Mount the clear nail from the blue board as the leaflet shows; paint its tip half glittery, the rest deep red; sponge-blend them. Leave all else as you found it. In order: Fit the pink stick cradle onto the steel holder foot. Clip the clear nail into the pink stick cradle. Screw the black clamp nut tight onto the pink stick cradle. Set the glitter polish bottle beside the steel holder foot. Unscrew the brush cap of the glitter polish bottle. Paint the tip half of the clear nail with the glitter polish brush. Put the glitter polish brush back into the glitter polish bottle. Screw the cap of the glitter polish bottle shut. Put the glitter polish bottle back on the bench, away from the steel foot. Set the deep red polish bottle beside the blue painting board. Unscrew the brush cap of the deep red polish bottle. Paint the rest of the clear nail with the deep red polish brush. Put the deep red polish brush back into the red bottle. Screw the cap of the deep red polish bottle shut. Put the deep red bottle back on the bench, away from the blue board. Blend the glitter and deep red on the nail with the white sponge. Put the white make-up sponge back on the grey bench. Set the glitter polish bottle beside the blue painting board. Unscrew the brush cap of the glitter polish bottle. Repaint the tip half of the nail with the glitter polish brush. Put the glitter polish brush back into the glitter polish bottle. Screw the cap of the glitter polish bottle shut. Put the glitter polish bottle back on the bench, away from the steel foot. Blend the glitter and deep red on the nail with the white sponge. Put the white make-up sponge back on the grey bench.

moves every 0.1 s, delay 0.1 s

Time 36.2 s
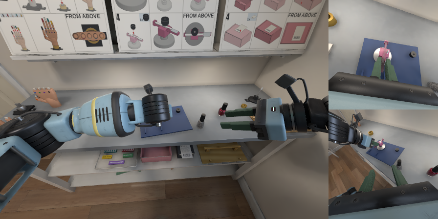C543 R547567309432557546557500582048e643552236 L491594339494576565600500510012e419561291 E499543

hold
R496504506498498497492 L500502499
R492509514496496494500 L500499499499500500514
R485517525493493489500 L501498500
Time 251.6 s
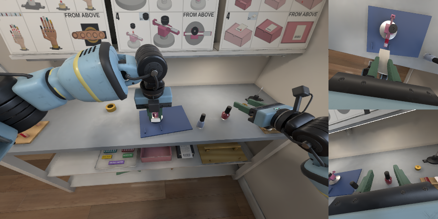C543 R578572336477531592597500524056e623598231 L492583322500600509600500508024e420538292 E499543

hold
hold
hold
hold
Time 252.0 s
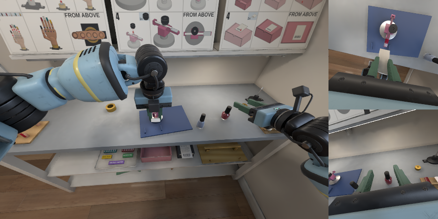C543 R578572336477531592597500524056e623598231 L492583322500600509600500508024e420538292 E499543

hold
hold
hold
hold
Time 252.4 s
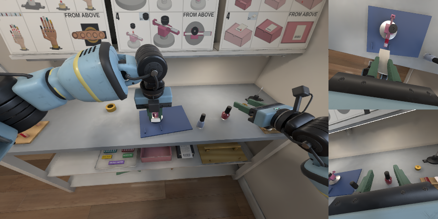C543 R578572336477531592597500524056e623598231 L492583322500600509600500508024e420538292 E499543

hold
hold
hold
hold
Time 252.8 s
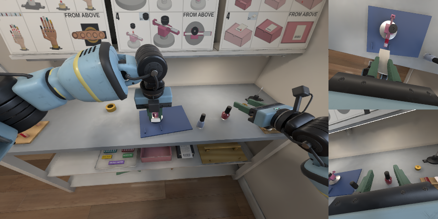C543 R578572336477531592597500524056e623598231 L492583322500600509600500508024e420538292 E499543

hold
hold
hold
hold
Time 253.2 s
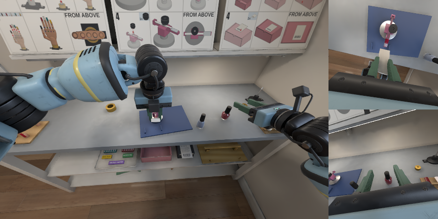C543 R578572336477531592597500524056e623598231 L492583322500600509600500508024e420538292 E499543

hold
hold
hold
hold
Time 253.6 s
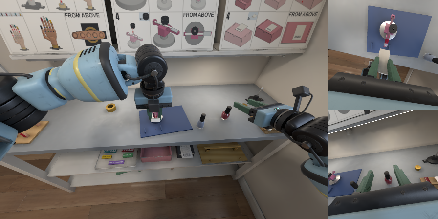C543 R578572336477531592597500524056e623598231 L492583322500600509600500508024e420538292 E499543

hold
hold
hold
hold
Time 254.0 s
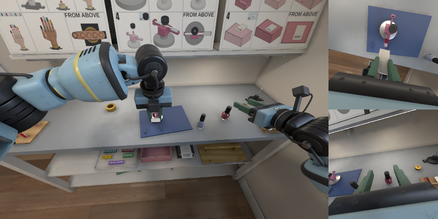C543 R578572336477531592597500524056e623598231 L492583322500600509600500508024e420538292 E499543

hold
hold
hold
hold
